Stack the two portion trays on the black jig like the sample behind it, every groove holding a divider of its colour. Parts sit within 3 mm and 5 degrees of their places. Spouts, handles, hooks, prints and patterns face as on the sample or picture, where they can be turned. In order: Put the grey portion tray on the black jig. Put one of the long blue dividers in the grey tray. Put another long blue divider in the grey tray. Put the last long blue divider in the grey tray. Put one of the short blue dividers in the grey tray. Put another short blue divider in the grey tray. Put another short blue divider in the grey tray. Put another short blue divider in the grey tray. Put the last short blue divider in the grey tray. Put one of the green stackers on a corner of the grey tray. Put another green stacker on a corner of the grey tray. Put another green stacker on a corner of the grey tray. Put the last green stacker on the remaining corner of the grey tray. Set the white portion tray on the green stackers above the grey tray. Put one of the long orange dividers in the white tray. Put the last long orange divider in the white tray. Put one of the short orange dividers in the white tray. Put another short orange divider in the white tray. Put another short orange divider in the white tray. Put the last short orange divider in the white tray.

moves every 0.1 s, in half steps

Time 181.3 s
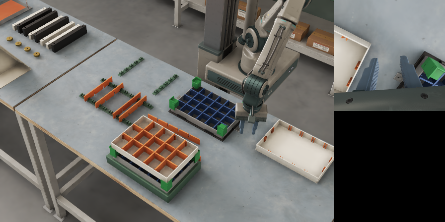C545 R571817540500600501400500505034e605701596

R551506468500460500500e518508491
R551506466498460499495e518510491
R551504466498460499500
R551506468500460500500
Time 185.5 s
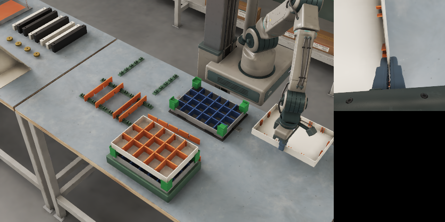C545 R597818523500600500437500423003e612706591

R416468558
R411482562
R409490563
R408490565
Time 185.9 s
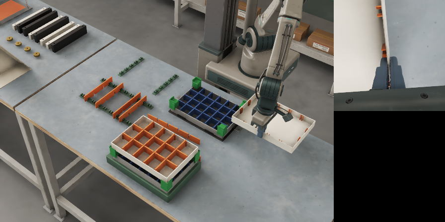C545 R579814536500600500437500422003e602699599

R408492565
R409492563
R409490563503498499500
R409490563
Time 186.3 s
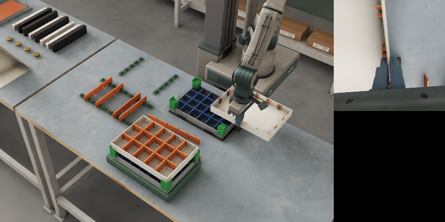C545 R559812548500600500438500422003e594696604

R409490563
R409490563
R409490563
R409492563
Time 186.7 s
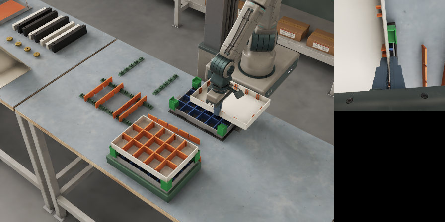C545 R540811561500600500438500422003e586694609

R415492560
R422494554e473504500
R440506541
R461520527
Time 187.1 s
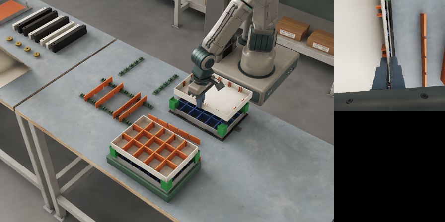C545 R526811570500600500438500422003e580695609

R479526514
R493520505
R499512502
R502506501
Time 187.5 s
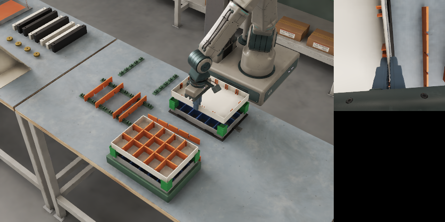C545 R523816572500600500438500422003e577696606

hold
hold
hold
R499504497
R497510496504500497500
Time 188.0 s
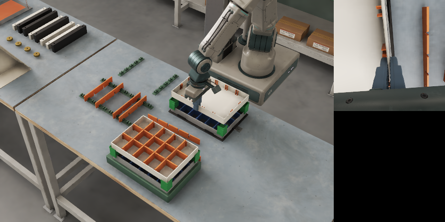C545 R523817571500600500438500422003e577697606

R499514497
R500514500
R502514501
R500512500
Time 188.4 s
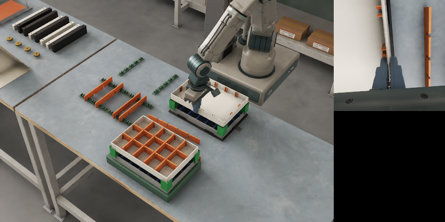C545 R523820571501600501438501422003e576698603

R500512500
R501510503
R501508503
R500504500
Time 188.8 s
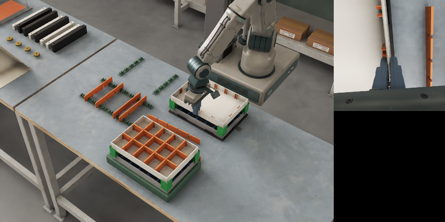C545 R523822571501600501438501422003e575699602

hold
R502500501
hold
hold
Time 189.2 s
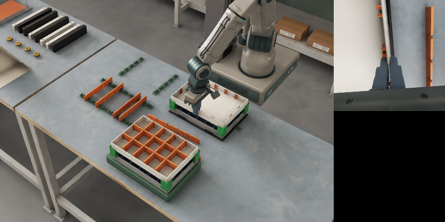C545 R523822571501600501438501422003e575699601

R500500500500500500516
hold
hold
hold
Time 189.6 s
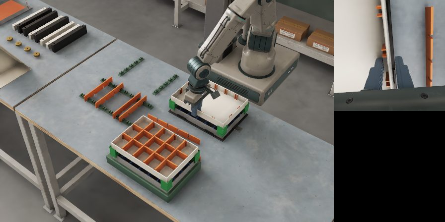C545 R523822571501600501438501422019e575699602

hold
hold
R500492500
R500480500
R500462500
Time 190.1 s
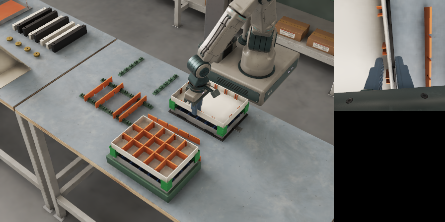C545 R523820571501600501438501422019e575699603

R498452499
R487456495500498500500
R473472491
R455498486500496500500
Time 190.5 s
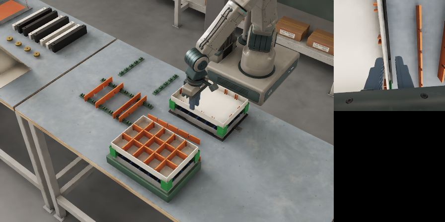C545 R519812570501600501438501421019e577697606

R440518480500494500500
R428532474500494500500
R421540470499494502500
R433546477499494502500
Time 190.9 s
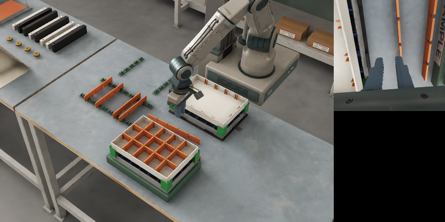C545 R505819564501600501442501419019e567704597

R452546484
R473538491
R488528496
R498518499
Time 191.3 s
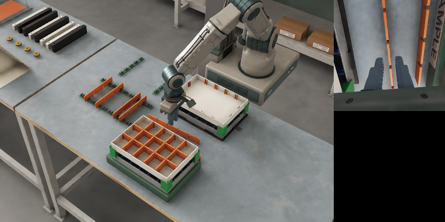C545 R500826562500600501443501418019e560711592

hold
R502504501
hold
hold
hold
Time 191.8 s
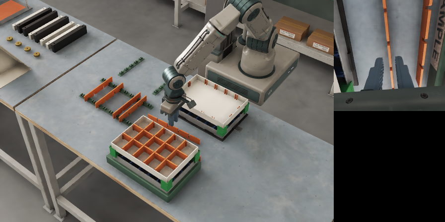C545 R500827563500600500443501418019e560711591

R500510500
R500522500e496512487
R500536500
R501542498500498500500
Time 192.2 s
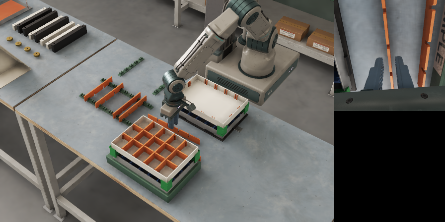C545 R500831563500600501443501418019e559713589

R500538500
R500528500
R500516500
hold
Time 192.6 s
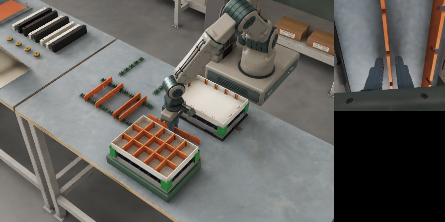C545 R500838562500600501443501418019e556716587

hold
R500498500500500500481
hold
hold
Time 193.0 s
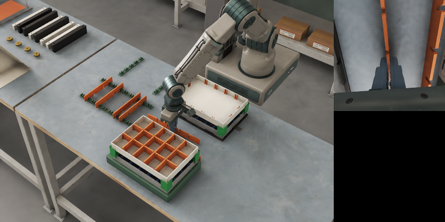C545 R500838562500600501443501418003e556716587

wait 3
R500490500
R500478500
R502458501
R504442502
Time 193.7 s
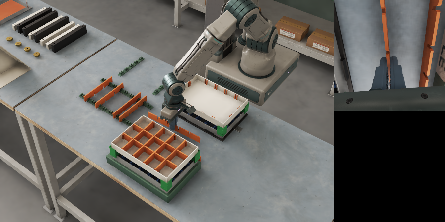C545 R500833562500600500443501418003e558714589

R509430505500502500500
R515426510
R528428516498502499500
R537432524499502497500
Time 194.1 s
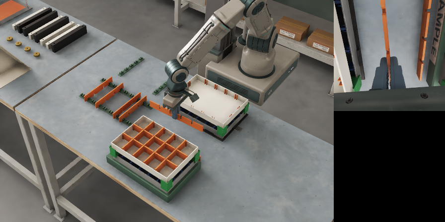C545 R503819564500600500443500418003e565705596

R554438530499504497500
R567444539499504497500
R580458546497504496500
R585470549498504495500
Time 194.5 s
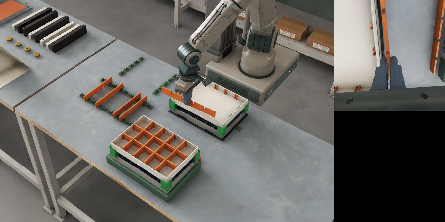C545 R516807572502600498440500420003e575695610

R582482547498506495500
R573492542498504495500
R553508532
R533520519499502497500
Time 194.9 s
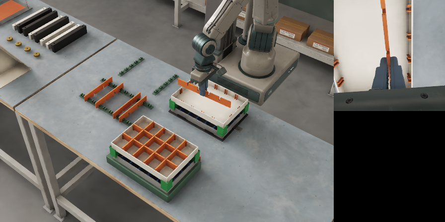C545 R530805581504600497438500421003e582690623

R517524506
R505520503
R502514501
hold
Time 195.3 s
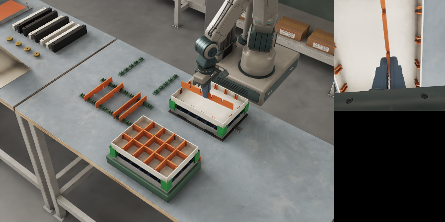C545 R533809582505600497438501422003e581690622

R500502500
hold
hold
hold
R500506500
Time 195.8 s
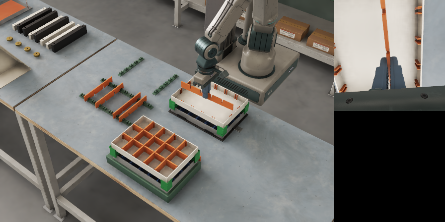C545 R533810582505600497438501422003e581690622

R499514502
R499518502
R499520502
R497518501501500503500
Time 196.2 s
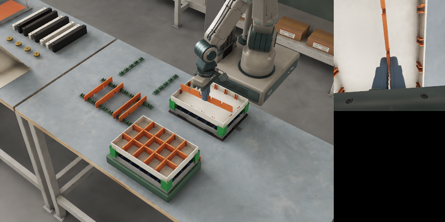C545 R532814583505600497438501422003e580691619

R496518503
R496518503
R499516502502500501500
R500518500503500504500
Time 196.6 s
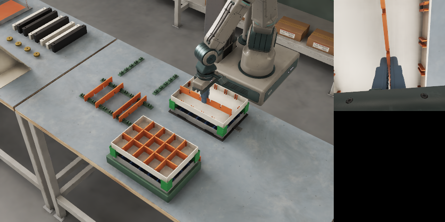C545 R532817583504600498438501422003e579692616

R501520498503500506500
R503520499503500506500
R502516501504500505500
hold
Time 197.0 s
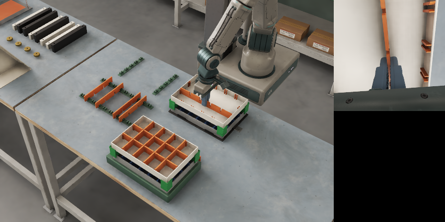C545 R532821583500600501438500422003e579693613

hold
R500500500
hold
R500500500500500500517
hold
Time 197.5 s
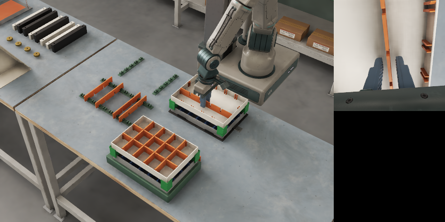C545 R532821583500600501438500422020e579694612

hold
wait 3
R500490500
R500478500
R500458500
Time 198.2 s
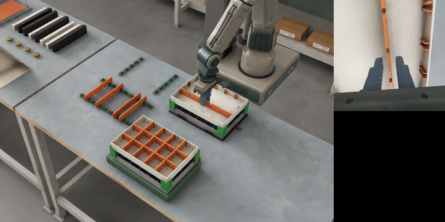C545 R532818583500600501438501422020e580693614

R499444497
R489440486496500503500
R480450474495500504500
R464474457492500507500
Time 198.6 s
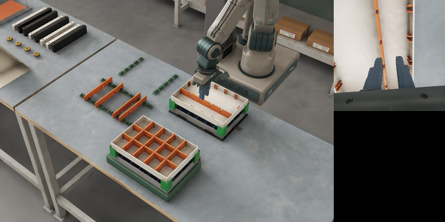C545 R529807579498600498438497422020e583690621

R452500441488500510500
R441520427485500512500e480522438
R434530419484500514503
R430534417481498515500
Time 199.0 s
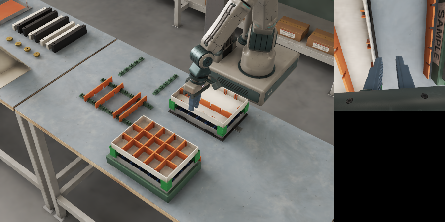C545 R517811564489599487439484423023e579694610

R430534417481498515500
R431532419481500515500
R438534420483500516500
R448538435485500512500
